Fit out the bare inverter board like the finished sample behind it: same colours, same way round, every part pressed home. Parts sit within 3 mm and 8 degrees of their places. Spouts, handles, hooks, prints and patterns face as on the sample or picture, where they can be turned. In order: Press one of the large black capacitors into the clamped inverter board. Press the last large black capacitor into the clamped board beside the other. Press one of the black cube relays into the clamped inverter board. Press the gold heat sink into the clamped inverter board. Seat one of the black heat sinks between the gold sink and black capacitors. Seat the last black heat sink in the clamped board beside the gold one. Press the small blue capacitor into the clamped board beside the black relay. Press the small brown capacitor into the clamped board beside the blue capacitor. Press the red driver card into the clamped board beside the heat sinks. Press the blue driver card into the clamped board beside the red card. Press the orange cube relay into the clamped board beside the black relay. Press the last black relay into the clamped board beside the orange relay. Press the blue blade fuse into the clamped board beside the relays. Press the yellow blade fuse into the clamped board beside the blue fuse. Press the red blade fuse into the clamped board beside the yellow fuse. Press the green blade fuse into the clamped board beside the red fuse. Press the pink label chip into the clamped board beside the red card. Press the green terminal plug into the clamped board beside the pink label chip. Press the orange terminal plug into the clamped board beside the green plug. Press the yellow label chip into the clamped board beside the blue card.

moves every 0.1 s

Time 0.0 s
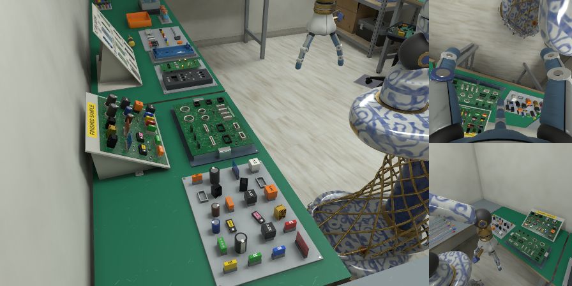C538 R580613509500600500514500401142t500418647i571541647m429541647e650515489

hold
B503501500
B510504500
B519507500
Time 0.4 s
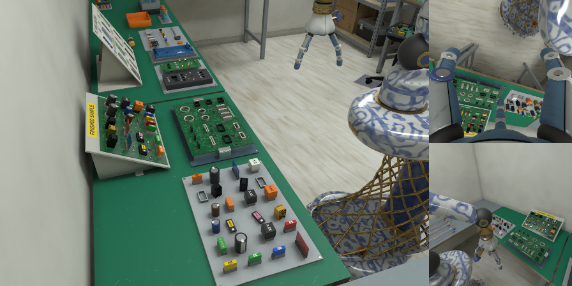C538 R578613508500600500514500401142t500418647i571541647m429541647e649515488

B528511500
B535513500
B541515500
B544516500
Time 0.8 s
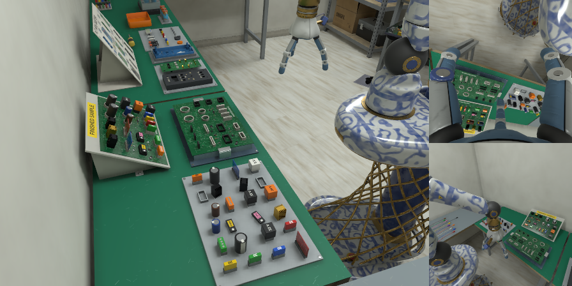C538 R563613500500600500514500401142t500418647i571541647m429541647e636515481

B544517500
B542516500
B538515500
B532512500
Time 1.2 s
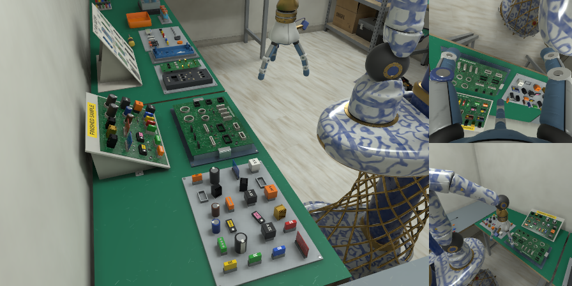C538 R547613490501600500514500401142t500418647i571541647m429541647e619515471

B524509500
B514505500
hold
hold
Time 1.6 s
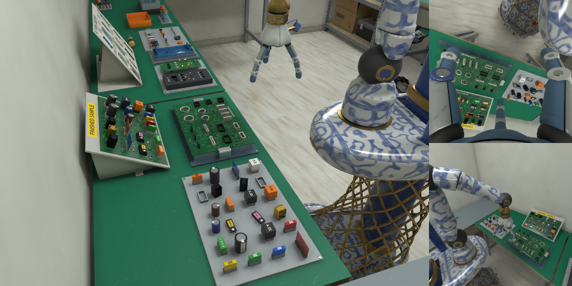C538 R543613488501600500514500401142t500418647i571541647m429541647e612515468

hold
hold
R499495499t500501500i499500500m501500500
R499489498t500507500i494497500m506497500
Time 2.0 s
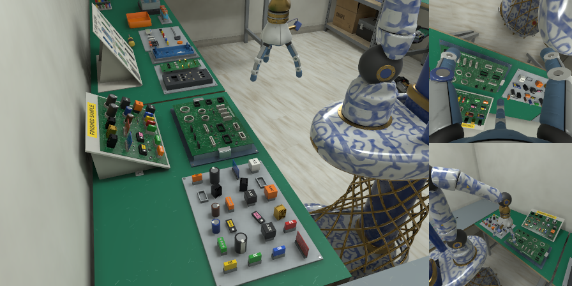C538 R542611488500600500514500401142t500419647i570541647m430541647e613515468

R496485495t500512500i490494500m510494500
R493485491t500511500i491494500m509494500
R489491487500501500500t500509499i491495499m509495499
R487497483t500506500i491495500m509495500
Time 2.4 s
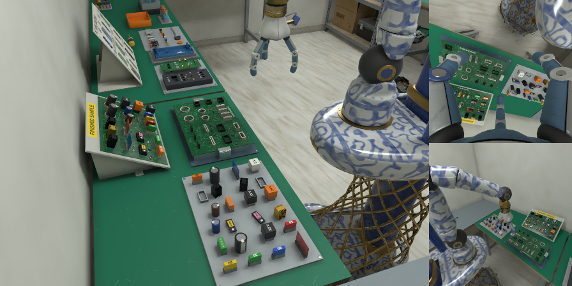C538 R539606483500600500513500401117t500433647i557533647m443533647e614515468

R486500482t500505500i490495500m510495500
R486500481500501500500t500505500i490494500m510494500
R486500482t500507500i490494500m510494500
R486500482499501500500t500508500i490494500m510494500
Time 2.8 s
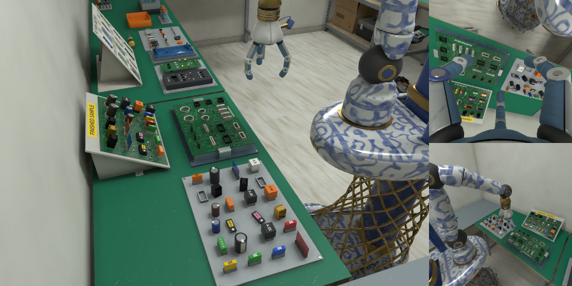C538 R533607476501600501512500401094t500440647i546526647m454526647e609515467

R485500481t500508500i490494500m510494500
R485500481t500508500i490494500m510494500
R486500481500501501500t500508500i490494500m510494500
R486500482t500508500i489494500m511494500
